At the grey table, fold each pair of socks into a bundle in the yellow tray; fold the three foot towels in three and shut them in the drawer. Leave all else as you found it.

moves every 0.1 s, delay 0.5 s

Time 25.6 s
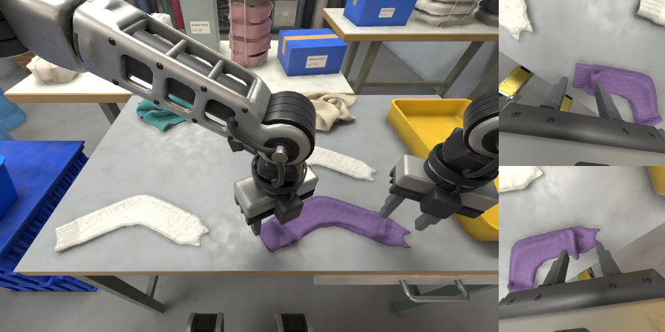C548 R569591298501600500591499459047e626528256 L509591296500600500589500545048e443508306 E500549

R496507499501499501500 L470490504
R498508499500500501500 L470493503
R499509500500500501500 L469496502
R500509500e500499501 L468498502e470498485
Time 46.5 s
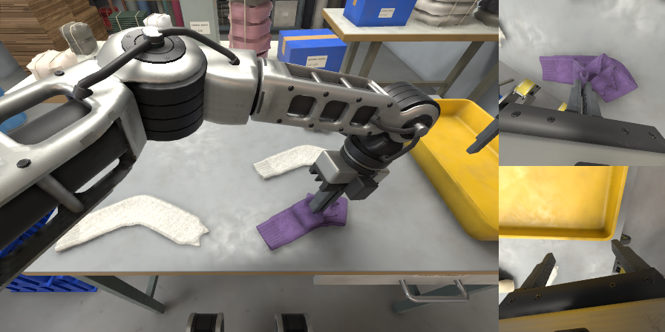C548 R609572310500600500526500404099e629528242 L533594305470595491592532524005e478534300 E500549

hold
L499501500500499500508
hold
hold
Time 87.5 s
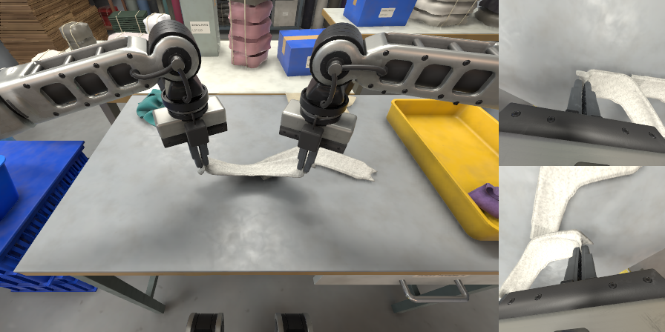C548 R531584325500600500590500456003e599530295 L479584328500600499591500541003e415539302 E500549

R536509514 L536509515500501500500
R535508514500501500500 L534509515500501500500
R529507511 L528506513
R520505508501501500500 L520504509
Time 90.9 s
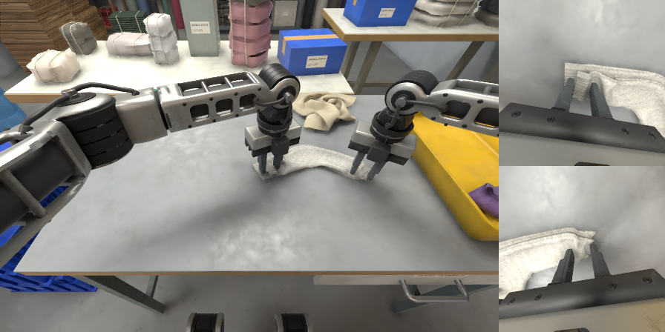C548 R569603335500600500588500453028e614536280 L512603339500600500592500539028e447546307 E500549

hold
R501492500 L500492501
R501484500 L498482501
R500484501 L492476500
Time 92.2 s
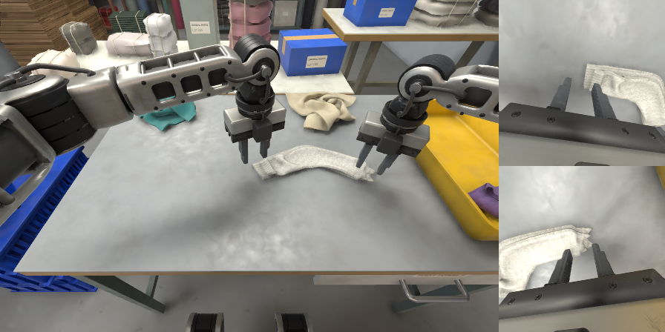C548 R570596334500600500588500453035e615534278 L501590336500600500592500539036e434540308 E500549

R500500500 L474495494
L482495496
L491497498
hold
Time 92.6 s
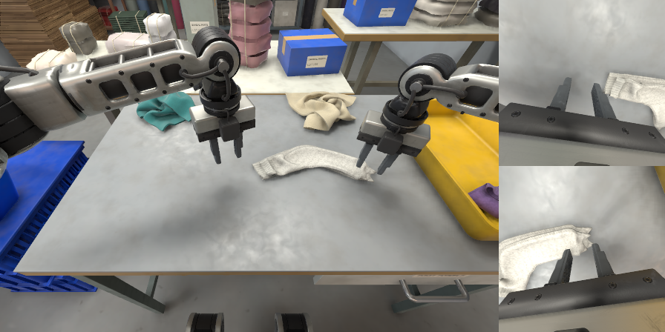C548 R570596334500600500588500453035e615534278 L484587333501600500592500539036e416539303 E500549

hold
hold
R493503505501500502504
R487508510502500504500 L499500500
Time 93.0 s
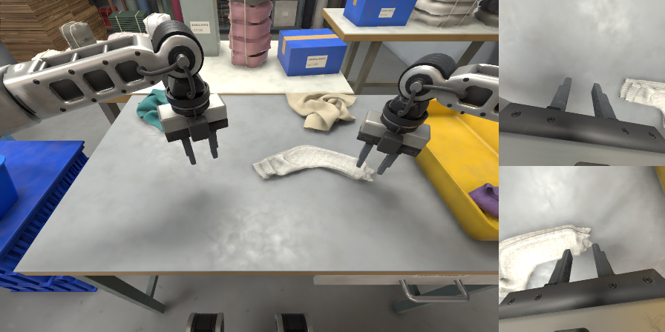C548 R570596334500600500588500453035e615534278 L474585331501600500592499539036e410538300 E500549

R490514508
R496517503501500502500
R499512500
hold
hold
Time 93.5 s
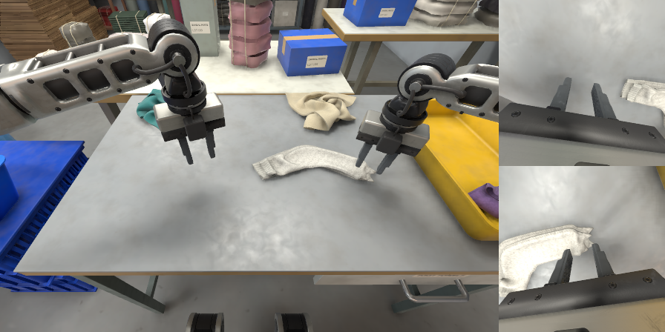C548 R568597336498600501588502453039e614535280 L474584331500600500592500539036e409538300 E500549

hold
R500502500
R500503500
R500503500
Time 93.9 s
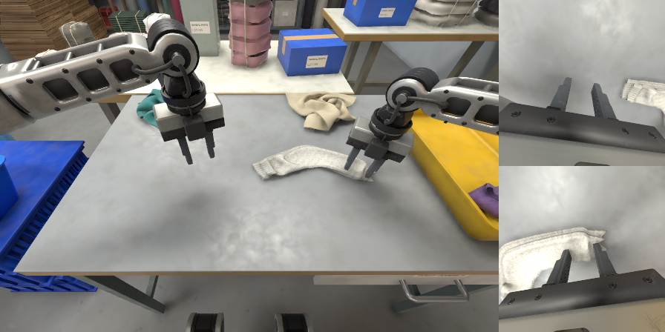C548 R566602337495600502588505453039e613537280 L474584331500600500592500539036e409538300 E500549

R500503500
R500504500
hold
hold
R500504500500500500490
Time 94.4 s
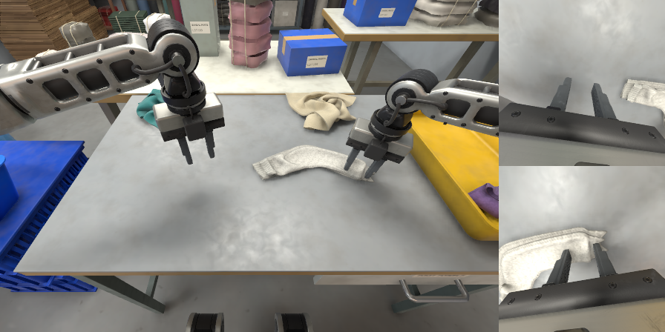C548 R566603337496600502588505453039e613537280 L474584331500600500592500539036e409538300 E500549

R499504500500500500490
R497504501500500500494
R496503501
R497503501499500500493
R496503502
R496503502500500501493
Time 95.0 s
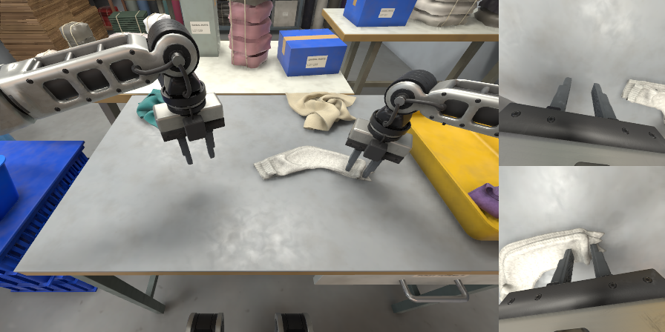C548 R566603337496600502588505453030e613537280 L474584331500600500592500539036e409538300 E500549

R496503502
R497504501500500500496
R496504501
R497503501
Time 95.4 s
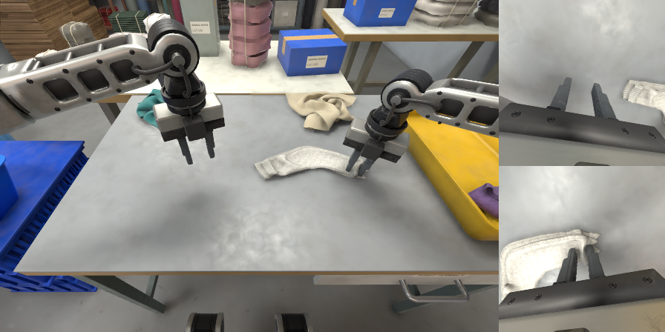C548 R565603338496600502588504453018e612537282 L474584331500600500592500539036e409538300 E500549

R497504501
hold
R499503500
hold
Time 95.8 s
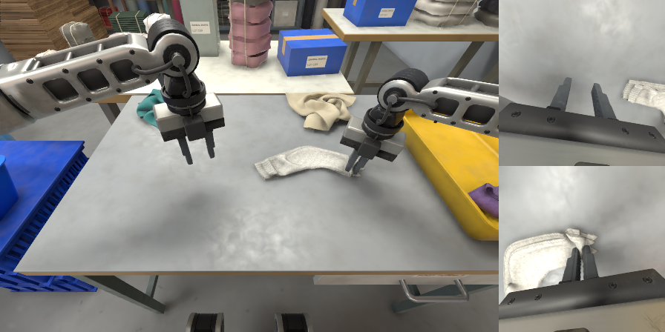C548 R563603339496600503588505453006e611537283 L474584331500600500592500539036e409538300 E500549

R499504500
hold
hold
hold
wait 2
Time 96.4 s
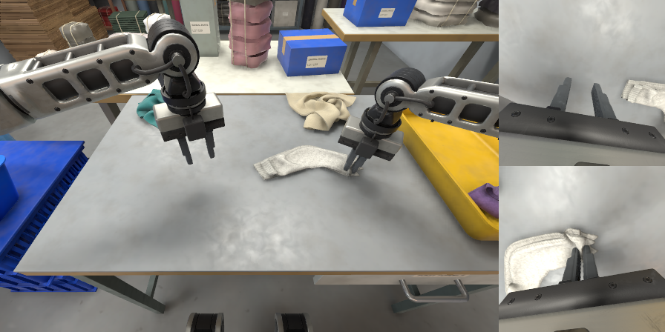C548 R563603339496600502588505453006e611537283 L474584331500600500592500539036e409538300 E500549

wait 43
R499500500499500499500
R498495500498500497500
R496491501497499496500
R495488502497498496500
R493488504498497496500
R491489505498497496500
R490491506498497496500
R489492506499497496500
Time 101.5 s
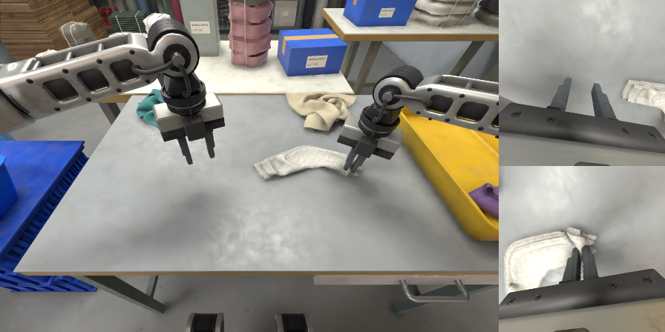C548 R562602339499600500588501453006e609536285 L474584331500600500592500539036e409538300 E500549

R489492505499498496500
R490491505499498497500
R492493504499498498500
R494495503499498498500
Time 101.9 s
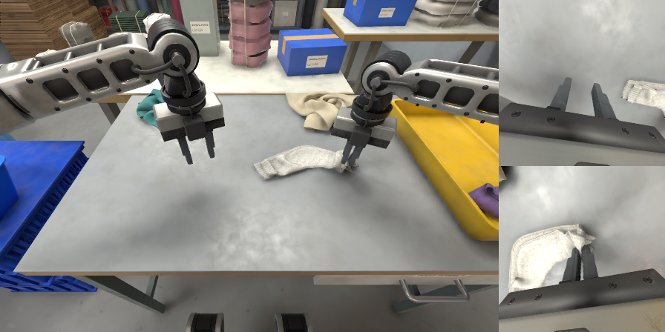C548 R559597341505600497590494457006e604534290 L474584331500600500592500539036e409538300 E500549

hold
hold
R500500500
hold
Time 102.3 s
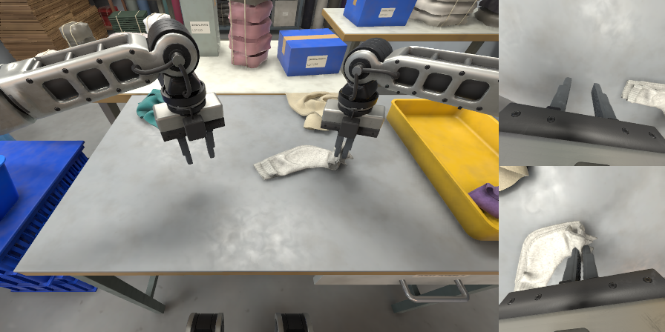C548 R554593343510599495591489460006e599533295 L474584331500600500592500539036e409538300 E500549

hold
R497501502499499498500
R494501503498497496500
R491502505498496494500
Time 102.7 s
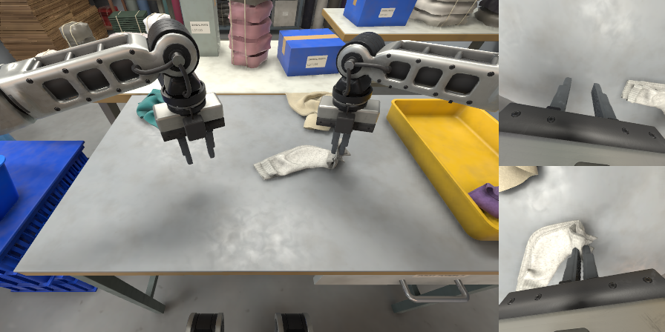C548 R553592344512599495591487461006e597532296 L474584331500600500592500539036e409538300 E500549

R490502506498496492500
R489502506497495491500
R489503506497495492500
R490505504498495492500
R491508503498495492500
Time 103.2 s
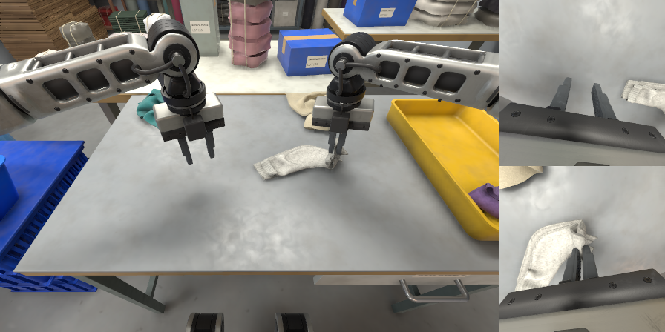C548 R551592345516599493592483464006e595532297 L474584331500600500592500539036e409538300 E500549

R492510502498496492500
R493511502498496493500
R494509502499496494500
R496506501500498496500
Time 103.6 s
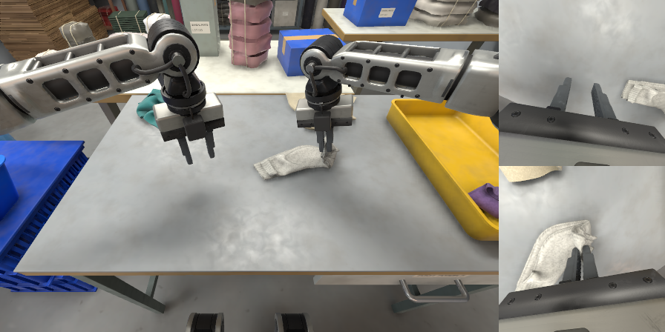C548 R546594347530595491591469473006e582532304 L474584331500600500592500539036e409538300 E500549

R498503500500499498500
hold
hold
hold
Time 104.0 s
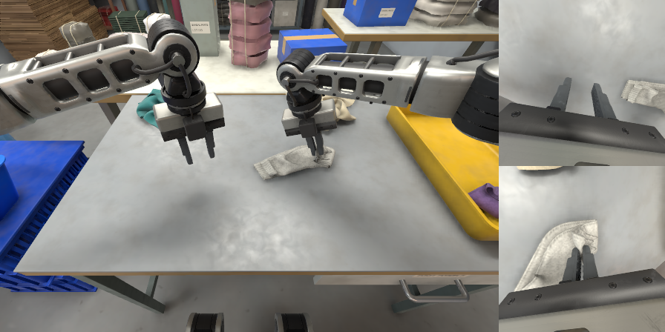C548 R543598348541591490588458479006e573534306 L474584331500600500592500539036e409538300 E500549

R496500501500499505511
R492501501501497510512
R490501501502495512500
R488500502502494513500
R486500502502494514500
